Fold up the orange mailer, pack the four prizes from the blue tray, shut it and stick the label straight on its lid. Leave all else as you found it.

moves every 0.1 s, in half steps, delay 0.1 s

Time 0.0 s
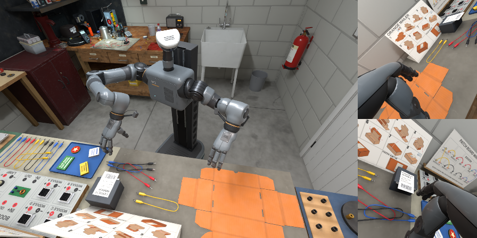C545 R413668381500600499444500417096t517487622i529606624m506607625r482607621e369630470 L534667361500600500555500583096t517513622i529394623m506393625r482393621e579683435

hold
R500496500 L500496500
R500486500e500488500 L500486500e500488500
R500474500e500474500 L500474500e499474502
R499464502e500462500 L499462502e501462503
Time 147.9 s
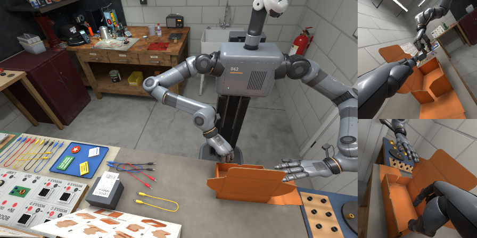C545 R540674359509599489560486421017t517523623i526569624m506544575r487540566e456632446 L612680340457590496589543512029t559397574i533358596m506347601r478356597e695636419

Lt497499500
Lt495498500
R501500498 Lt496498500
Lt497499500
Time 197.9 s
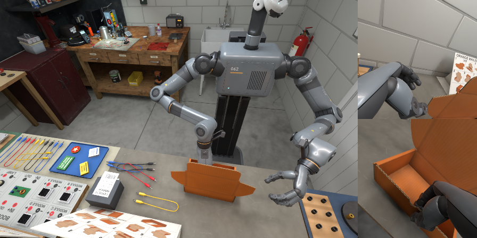C545 R523698365503597522495522403000t517537623i524552624m506549623r488545619e463647447 L573660318418557505507500600041t517482624i526425625m506424624r485425621e674655405

L445530509t500497500i500504500m500505500r500503500
L447534510t500495500i500503500m500502500
L451532508t501486497i499508498m500503499
L469520505t500499500i500502500m500501500
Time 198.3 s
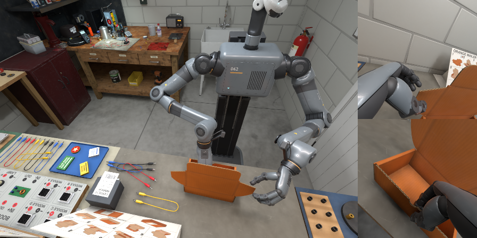C545 R523698365503597522495522403000t517537623i524552624m506549623r488545619e463647447 L562666320418557505506500600030t517476623i526429625m506428624r485429621e665661405

Lt500504500i500499500
L498502499
Lt500500501i500501501m500502501r500503500
Li500504500m500504500r500505500
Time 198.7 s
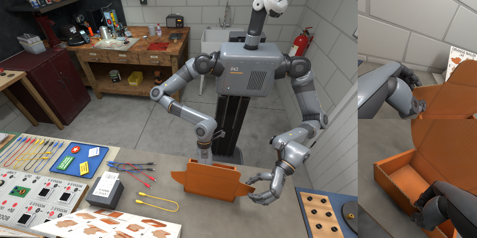C545 R523698365503597522495522403000t517537623i524552624m506549623r488545619e463647447 L559668321418557505506500600030t517476623i526430624m506429624r485430621e662663405

Lt500496500m500505500
Lt500495500i499506500m500506500r500505500
Lm500505500r500505500
Lt500497500i500505500m500505500r500505500
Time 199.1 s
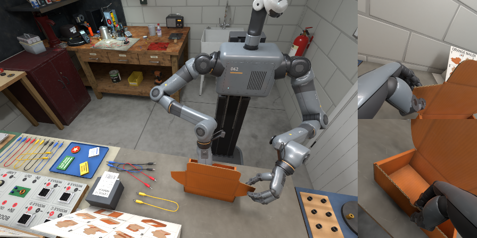C545 R523698365503597522495522403000t517537623i524552624m506549623r488545619e463647447 L559668321418557505506500600020t517471624i525436625m506435625r486435621e662663405

Lt500496500i499506500m500505500r500505500
Lt500496500i499506500m500505500r500505500
Lt500496500i499506500m500505500r500505500
Lt500496500i499506500m500505500r500505500
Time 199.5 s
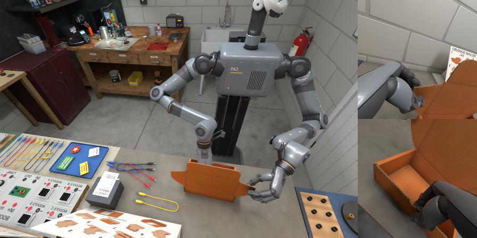C545 R523698365503597522495522403000t517537623i524552624m506549623r488545619e463647447 L559668321418557505506500600009t517467624i524442625m506441625r486442621e662663405

Lt500495500i499506500m500505500r500505500
Lt500495500m500506500r500501500
Lt500494498i500505498m500502499r500502499
Lt502481492i499512494m500504497r500504498
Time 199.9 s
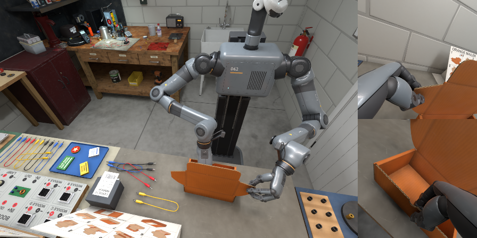C545 R523698365503597522495522403000t517537623i524552624m506549623r488545619e463647447 L559668320418557505506500600000t517464624i524448625m506446625r487445622e662663405

Lt504469485i499518491m500508495r500506498
Lt505466482i498520490m500509495
Li498521490m500510495r500505498
Li498521489r500506498
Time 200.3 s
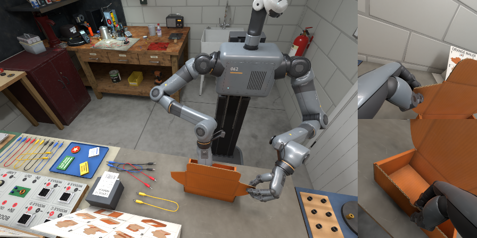C545 R523698365504597522495522403000t517537623i524552624m506549623r488545619e463647447 L559668321418557505506500600000t516461623i524449625m506447624r487446621e662663405

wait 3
L502502497
hold
hold
L503502499500486500500
L502502504500474500500
L500500507501470498500
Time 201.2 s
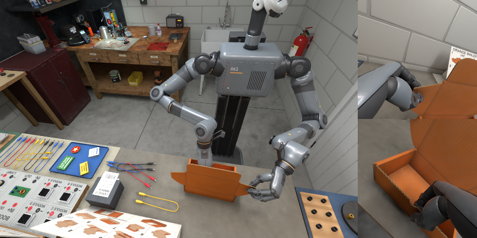C545 R523698365504597522495522403000t517537623i524551624m506549623r488545619e463647447 L559668320418557502502501600000t517461623i524449625m506447624r487446621e661664407

L499502506501468498500e459534536
L500502504502468501500
L499502506502468501500t506467483r501507497
L498502508500468500500
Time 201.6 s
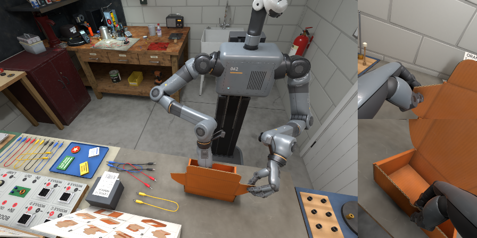C545 R523698365504597522495522403000t517537623i524552624m506549623r488545619e463647447 L560668322420558483479500598000t516462623i524449625m506447624r487446621e652672415

L498502511500468500500
L497502512502466501500e455518531
L496502514502466501500e465510519
L493504519500464500500e473506510
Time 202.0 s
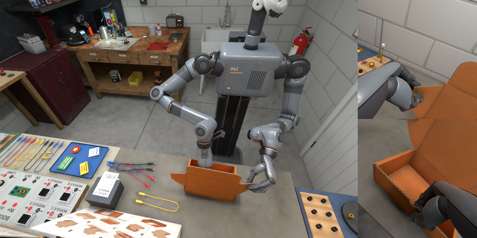C545 R523698365504597522495522403000t517537623i524552624m506549623r488545619e463647447 L559668324426558464457500590000t516462623i524449624m506447624r487445622e642677422

L488504528500466500500e477504503
L481502531502478501500e491500492
L475502527t505474489i499515493m500507496r500506497e503494483
L475500518501502503500t502491497i500506498m500502499r500501499e506496487
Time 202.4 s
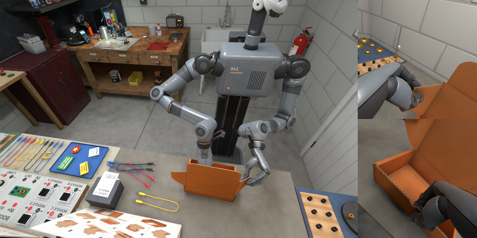C545 R523698365503597522495522403000t517537623i524552624m506549623r488545619e463647447 L558668330437558449437501578000t516461623i524449625m506447624r487446621e638678423

L481498512502508501500t500501500i500501499m500499500r500497501e506498494
L484496511500510500500t499502499i500501499m500498500r500495502
L483496509500510500500t499500499i500502499m500499500r500497501
L486496508500508500500t499500499i500502499m500499500r500498500
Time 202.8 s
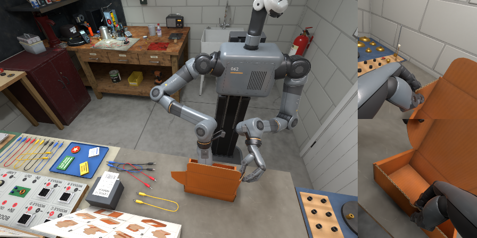C545 R523698365503597522495522403000t517537623i524551624m506549623r488545619e463646447 L555667333435557450439500579001t517464623i524445625m506446624r487445621e639677421

L486496508500510500500t500503500i500499499m500496500r500495500
L486496508500514500500t500510501i501489499m500489501r499492500
L489498507500518500500t500505501i501494499m500495501r500496500
L491500506500520500500t500507501i501491498m500492501r499494500
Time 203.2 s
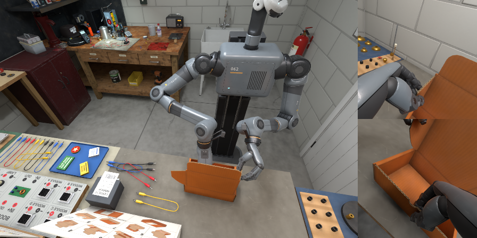C545 R523698365503597522495522403000t517537623i524552624m506549623r488545619e463647447 L553666335432557454444500583010t516468623i525440625m506442624r486440622e641677421

L493500508500522500500t500502500m500497500
L493500508500520500500t500507500i501492498m500491500r499491500
L491500506500520500500t500503500i500498499m500496500r500496499
L491502506500526500500t500507500i501495499m500492500r499493499
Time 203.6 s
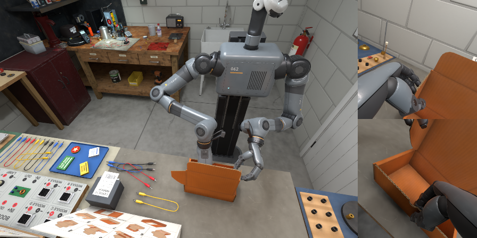C545 R523698365503597522495522403000t517537623i524552624m506549623r488545619e463647447 L552666338426557464457500590027t516474624i526428624m506434625r486433622e646676421

L492502509500534500500t500503500i500499500m500496500r500497500e547480480
L491500511500538500500t500508500i500495500m500492500r499492500
L493500508500538500500i500497500m500494500r499493500
L513502494501530498500
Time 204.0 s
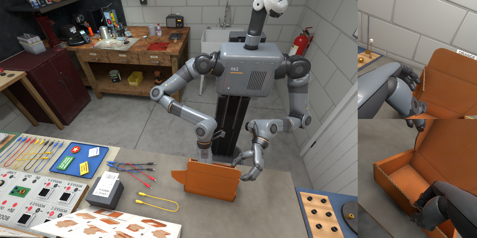C545 R523698365503597522495522403000t517537623i524552624m506549623r488545619e463647447 L551666340420557482478501598040t516480624i527420623m506426625r485427621e655672418

L536502480501522498500i500501501r500498500
L550502472502520501500i500502501
L555502468500520500500i500503501
L555500468500518500500
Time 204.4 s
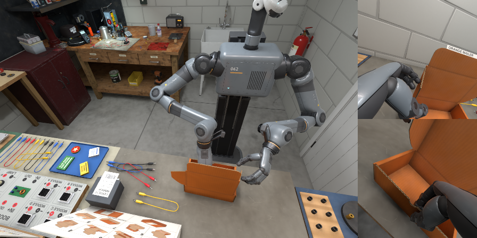C545 R523698365504597522495522403000t517537623i524552624m506549623r488545619e463647447 L557666338418557498498500600048t516485624i527418624m506422625r485421621e667665413

L551500470501516498500e560434478
L531500479501510498500i500501500e538452483
Le513482494
hold
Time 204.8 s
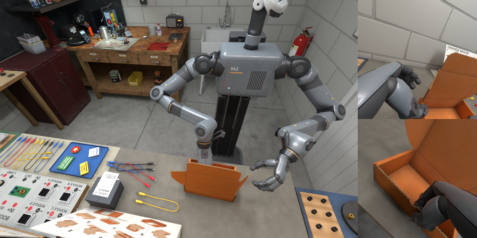C545 R523698365503597522495522403000t517537623i524552624m506549623r488545619e463646447 L567666333418557507509500600047t516485624i526421624m506422625r485421621e679652409

hold
hold
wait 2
L497502498
hold
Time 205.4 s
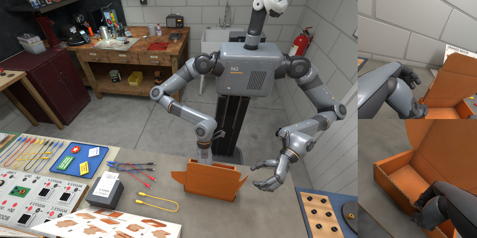C545 R523698365503597522495522403000t517537623i524552624m506549623r488545619e463646447 L567666333419558507509500600047t516485624i526421624m506422625r485421621e679652409

hold
hold
L498512461500510500500
L497520428500518500500m500501500r500501500
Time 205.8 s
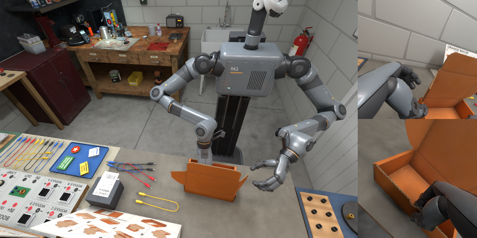C545 R523698365503597522495522403000t517537623i524552624m506549623r488545619e463646447 L567666333419558508510500599047t516485624i526421624m506422625r485421621e679652409

R497524505 L487514425500518500500t501499500i500502500
L470506449500514500500t501498500i500503500m500502500r500502500
L455500482t501495499i500502500
L445500506t500498500i500501500m500502500r500502500
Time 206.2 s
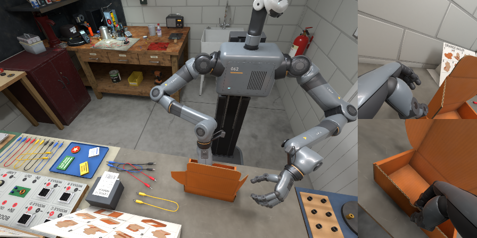C545 R523698365503597522495522403000t517537623i524551624m506549623r488545619e463646447 L563668321420557518523500597044t517484624i526423624m506423625r485423621e676643396

L447502515t500497500i500502500
L453502516t500492499i500505499m500503499r500503500
L455502517t501484498i499509499m500505499r500502500
L456502515t502484497i499509499m500506499r500503500
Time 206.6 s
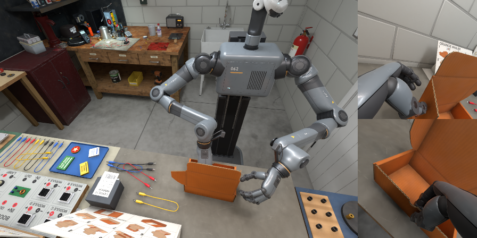C545 R523698365503597522495522403000t517537623i524551624m506549623r488545619e463646447 L553668324420557518522500597038t516480623i526425624m506425625r485425621e668649394

L464502509t502484497i499509499m500507499e480510495
L474502505t500507502i500496501m500500501r500502500e485504493
L477500503t500505502i500498501m500498501r501506500e486506496
L478502501t501503501i500499500m500498500e485508498
